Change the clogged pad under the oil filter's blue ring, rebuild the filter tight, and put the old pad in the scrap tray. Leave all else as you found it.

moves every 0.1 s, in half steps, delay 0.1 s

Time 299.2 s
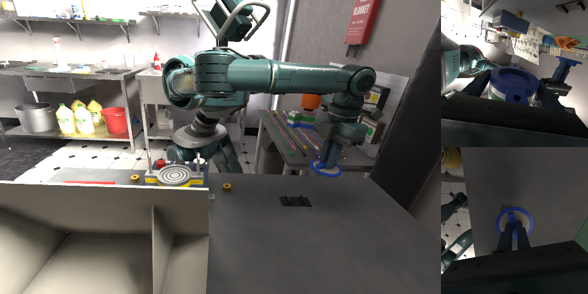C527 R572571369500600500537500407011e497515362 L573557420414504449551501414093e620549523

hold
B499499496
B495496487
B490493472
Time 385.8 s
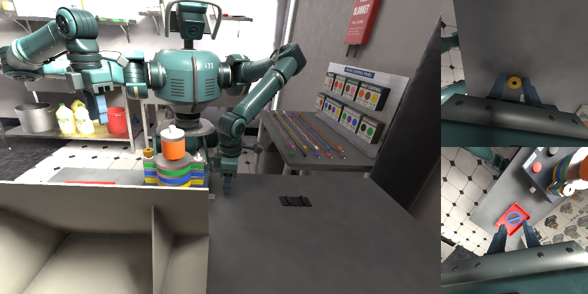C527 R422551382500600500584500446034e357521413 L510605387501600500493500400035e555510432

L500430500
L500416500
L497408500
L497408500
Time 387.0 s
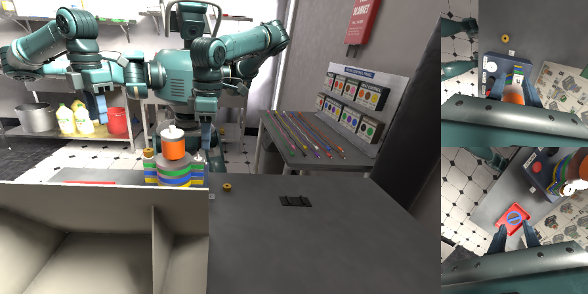C527 R422551382500600500584500446034e357521413 L490561372500600500501500400035e535497431

L486512488
L496506496
hold
hold
hold
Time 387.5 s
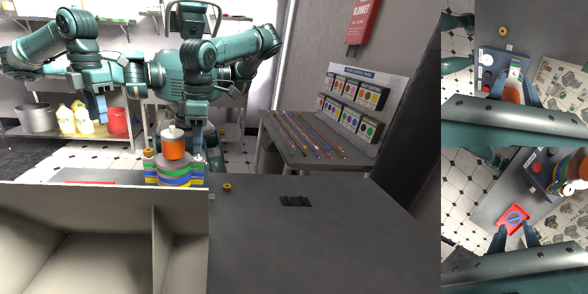C527 R422551382500600500584500446034e357521413 L488562371500600500502500400035e533499430

L501500499500500500478
hold
hold
hold
hold
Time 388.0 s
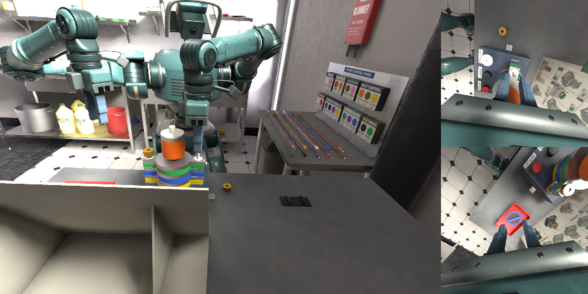C527 R422551382500600500584500446034e357521413 L488562370500600500502500400013e533499430

hold
L500508500
L500520500
L501528501
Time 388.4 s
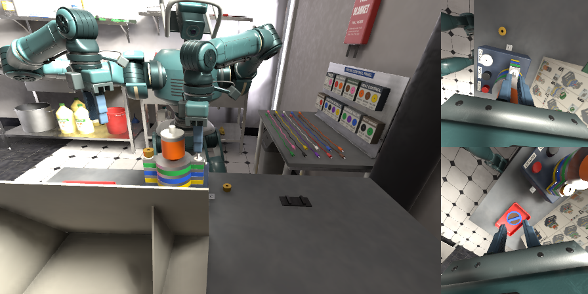C527 R422551382500600500584500446034e357521413 L488564370500600500502500400013e533500430

L501528501
L500522500
L500516500
L500510500
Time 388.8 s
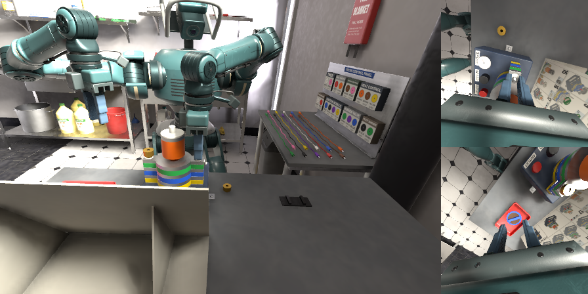C527 R422551382500600500584500446034e357521413 L488569371500600500502500400013e534502429

hold
hold
L500502500
L500504500
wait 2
L500504497
L500506494
hold
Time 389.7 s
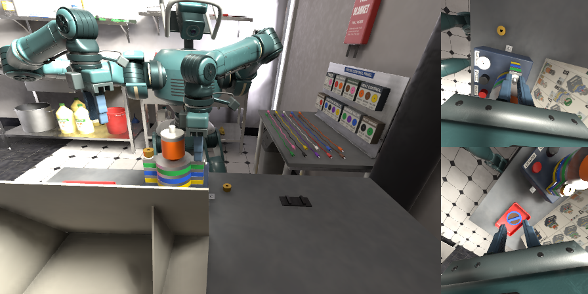C527 R422551382500600500584500446034e357521413 L488569370500600500502500400014e533502429

L500506497
L499506501
L500506506
hold
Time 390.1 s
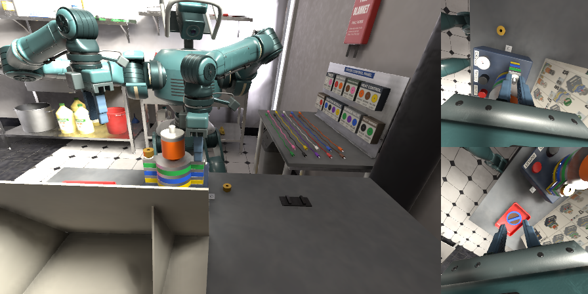C527 R422551382500600500584500446034e357521413 L488569370500600500502500400013e534502429

hold
L499506499
L499506496
L500506494
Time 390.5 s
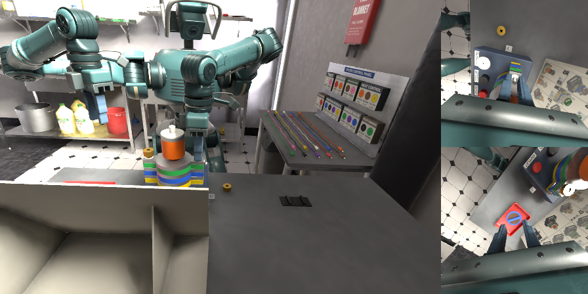C527 R422551382500600500584500446034e357521413 L488569370500600500502500400014e533502429

hold
L500506500
hold
L501506501
L504506502
hold
